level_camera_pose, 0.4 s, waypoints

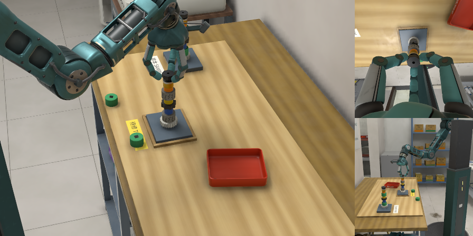R -22 768 1161, 0 100 -1, -29 -1 -96, 31, tips 0 -24 152, 20 12 153, -21 12 152. Base. Camera 962, 0 62 79, 100 0 0
R494692540500600499471499404031t500500500i500500500m500500500 B500500500

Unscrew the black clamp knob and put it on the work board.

R494692540500600499504499400011t500508497i490495495m510495496
